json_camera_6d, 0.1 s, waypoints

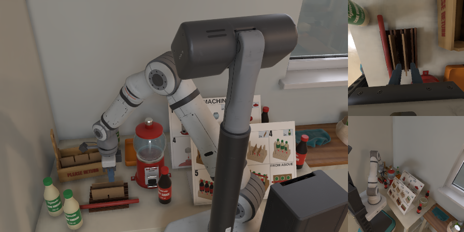R -240 230 1191, -2 84 54, -17 -54 83, 22. Base. Camera 943, 1 -84 -54
{"arm": {"position": [-0.240, 0.230, 1.191], "rotation": [-0.986, 0.077, -0.148, -0.166, -0.537, 0.827], "gripper": 0.022}, "base": [0.000, 0.000, 0.000]}

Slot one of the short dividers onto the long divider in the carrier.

{"arm": {"position": [-0.237, 0.240, 1.195], "rotation": [-0.986, 0.080, -0.147, -0.168, -0.534, 0.829], "gripper": 0.022}, "base": [-0.001, 0.000, 0.000]}
